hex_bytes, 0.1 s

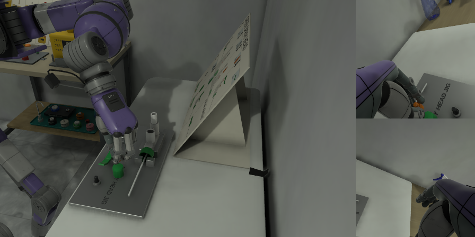R -291 181 353, 0 100 0, 86 0 -51, 96, tips 15 -12 123, 21 106 124, 4 106 125, -13 107 122. L -121 431 498, 0 100 -1, -69 0 73, 6, tips 15 -36 125, 24 -56 126, 7 -58 125, -10 -40 59. Camera 508, 1 56 83, 100 -3 0

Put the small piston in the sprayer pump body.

8008008008008008000008008008008008008008008008008008008006DF8247A17FF7F871DFFF800800800800800800800800800800800800
